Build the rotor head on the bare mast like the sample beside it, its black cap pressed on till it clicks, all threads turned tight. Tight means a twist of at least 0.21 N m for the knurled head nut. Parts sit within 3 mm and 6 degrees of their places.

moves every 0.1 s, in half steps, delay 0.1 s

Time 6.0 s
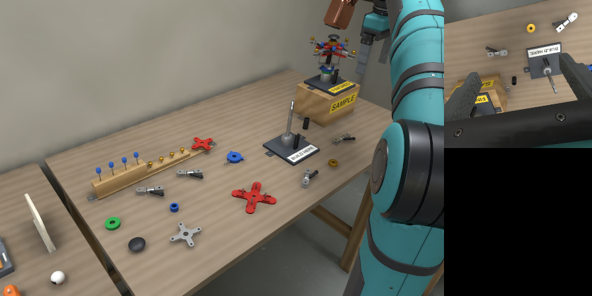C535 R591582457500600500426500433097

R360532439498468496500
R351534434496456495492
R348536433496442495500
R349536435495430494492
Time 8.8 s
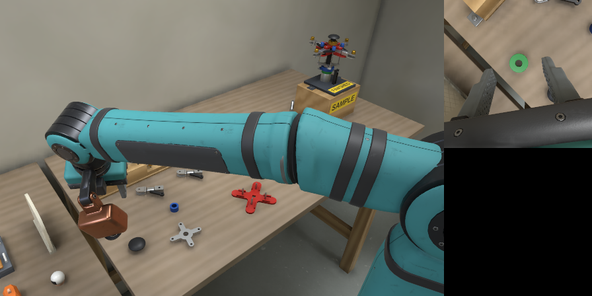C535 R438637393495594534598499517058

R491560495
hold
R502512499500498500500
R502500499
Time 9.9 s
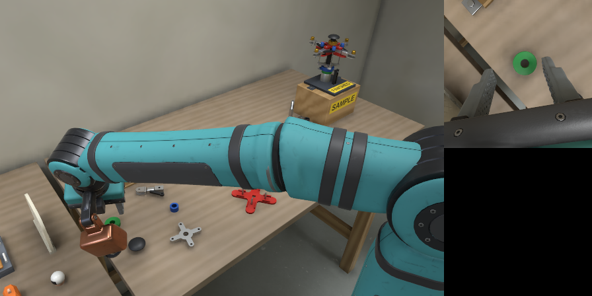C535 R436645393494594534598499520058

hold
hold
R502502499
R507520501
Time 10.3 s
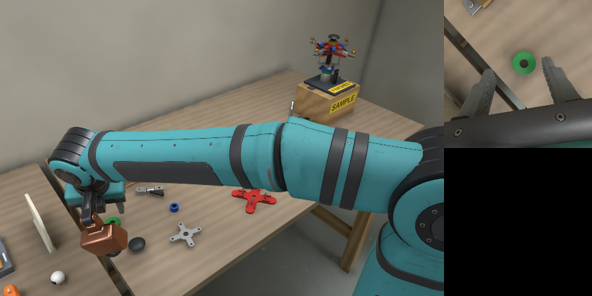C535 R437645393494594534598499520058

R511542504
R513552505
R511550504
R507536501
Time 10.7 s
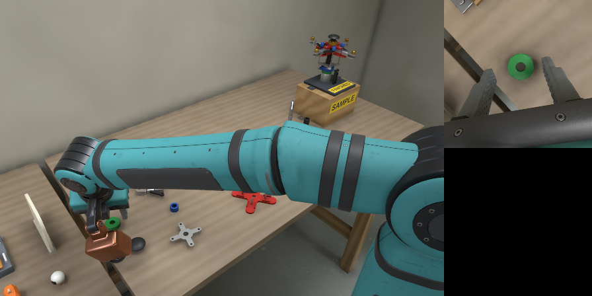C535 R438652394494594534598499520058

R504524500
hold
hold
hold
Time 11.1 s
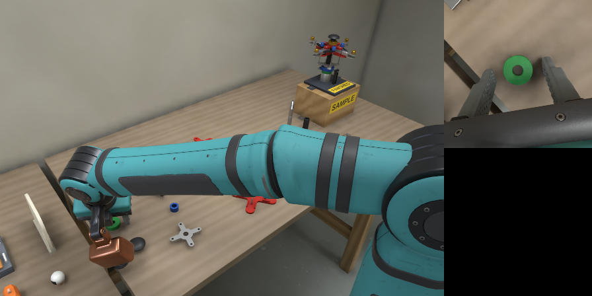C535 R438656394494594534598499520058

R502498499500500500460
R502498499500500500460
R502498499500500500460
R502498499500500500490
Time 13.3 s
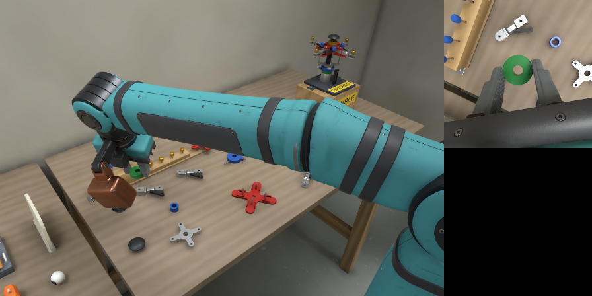C535 R459623409511594532595500468034

R638472600502602499500
R641478601502604499500
R641478602501604497500
R641478602501604497500
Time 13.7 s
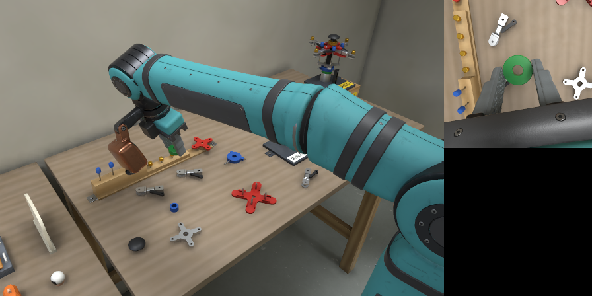C535 R481619425526594521563500422034

R643478602501604497500
R643478602501604497500
R643478602502604499500
R641480602499604498500
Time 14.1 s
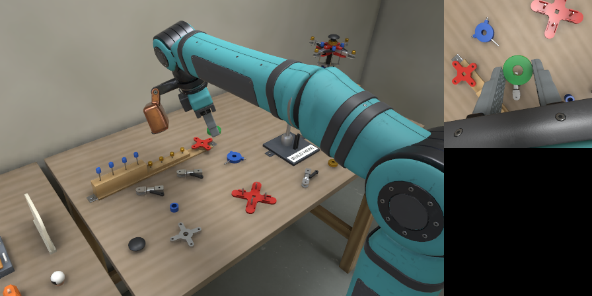C535 R503616441534594503510500400034

R642480604499604498500
R642480604499602498500
R642480604501594497500
R641482602501584497500
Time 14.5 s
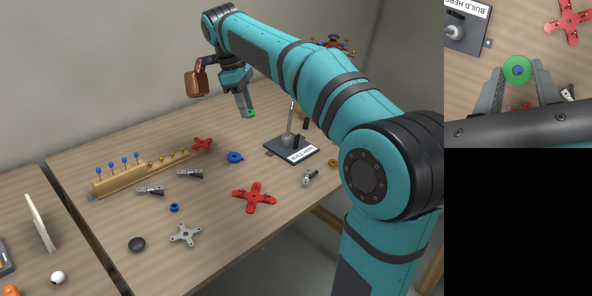C535 R525612458529594483454499411034

R637486598502564499500
R628492591502546499500
R601504572502526499500
R573512550
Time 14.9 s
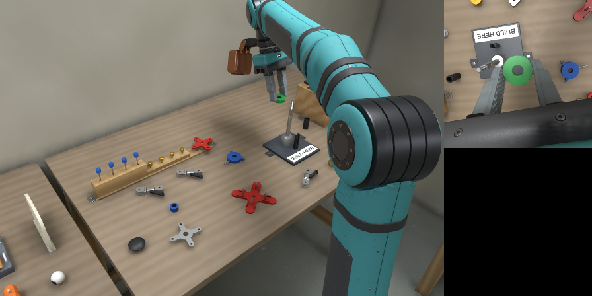C535 R547610474522594474425499433034

R541512527499504498500
hold
R506502504
hold
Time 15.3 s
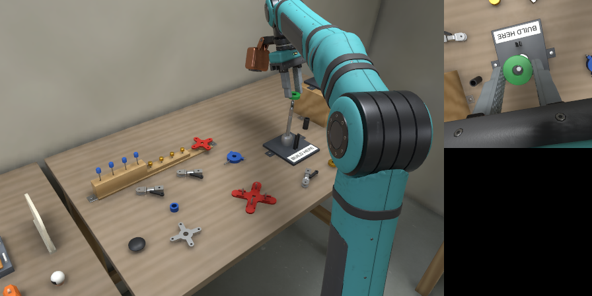C535 R554612479521594473423499436034

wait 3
R498496496
R498496495
hold
R498498495
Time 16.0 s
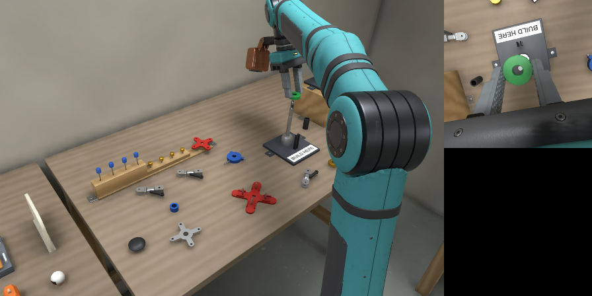C535 R554612479521594473423499436034

hold
hold
hold
R498508496
R498520496
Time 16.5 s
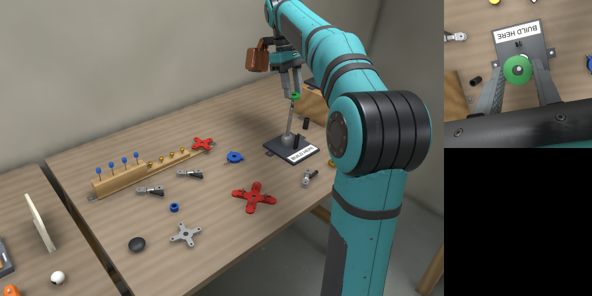C535 R554613479521594473423499436034

R498534496
R499540498
R499540498
R499538498
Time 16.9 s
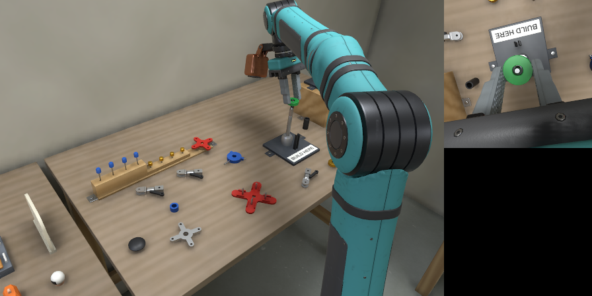C535 R554619479522594473423499436034

R499538498
R500540496
R500538496
R500536496
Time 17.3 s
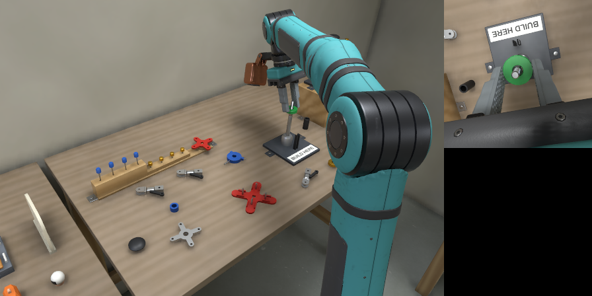C535 R554626479522594473423499436034

R500540496
R500548496
R498558496
R498566496
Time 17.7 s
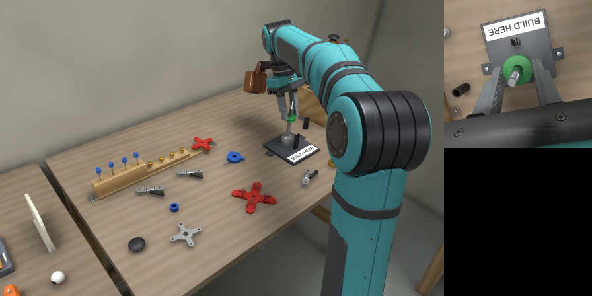C535 R554633479522594473423500436034

R498564496
R498558496
R499542498
R501528497
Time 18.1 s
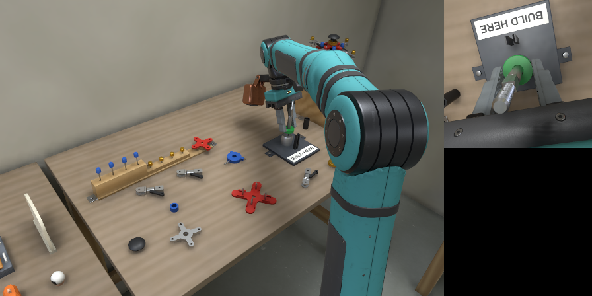C535 R554643479522594473423500436034

hold
R500504496
hold
R498498496
hold
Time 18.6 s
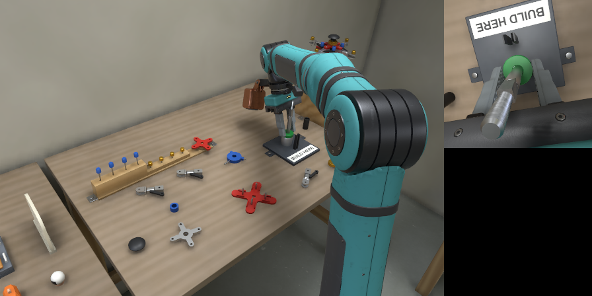C535 R554645479522594473423499436034

hold
R498498496500500500511
hold
hold
hold
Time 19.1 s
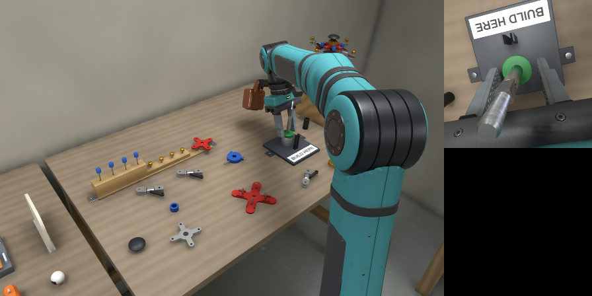C535 R553646479522594473423499436045

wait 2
R501472497
R501442497
R501396497
R501362497
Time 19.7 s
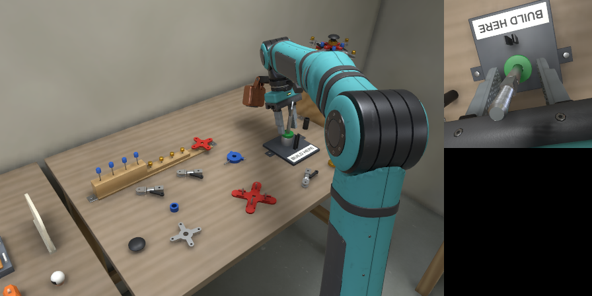C535 R554639479522594473423499436045

R499346498
R493350494500500500507
R466378483500504500500
R432412467500508500516
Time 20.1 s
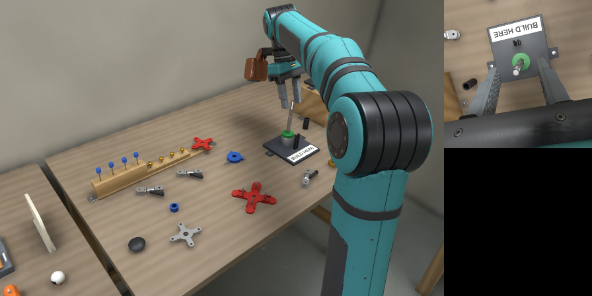C535 R553615478521594474423499436052

R392448451500516500500
R364474439500524500505
R356490434500528500500
R361500436500528500500
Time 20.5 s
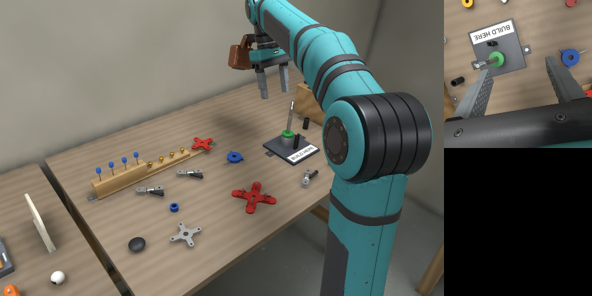C535 R534609470519594472417500445066

R385518445501526502500
R408540457501524502500
R432580467501526502500
R447614476501528502500
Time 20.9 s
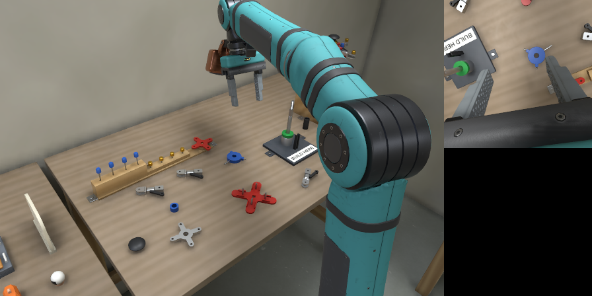C535 R517614463514594470410500457066

R464642484503528501500
R477648488503524501500
R490628492
R496598495501508502500
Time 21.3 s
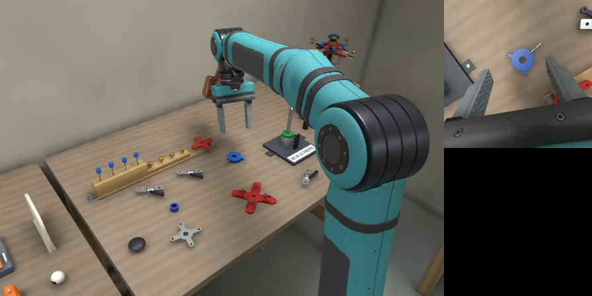C535 R512637461510594469405500470066

R498558496
hold
hold
R501498497502500499500
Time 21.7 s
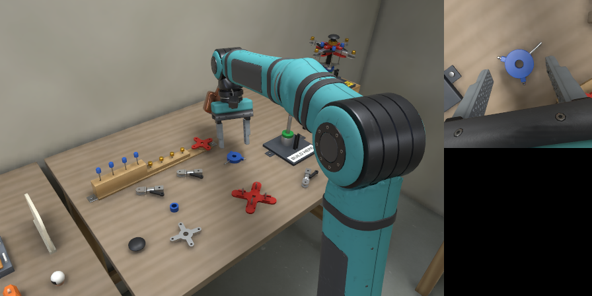C535 R512645461509595469404500471066

hold
hold
hold
R499520498
R499542498
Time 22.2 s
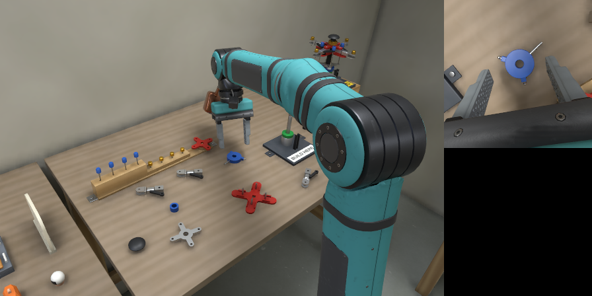C535 R512645461510595469404500471066

R499556498
R499550498
R499534498
R499522498
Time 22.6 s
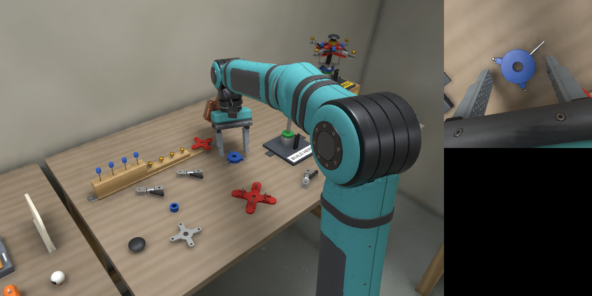C535 R512654461510595469404500471066

hold
hold
hold
R501498497500498500460
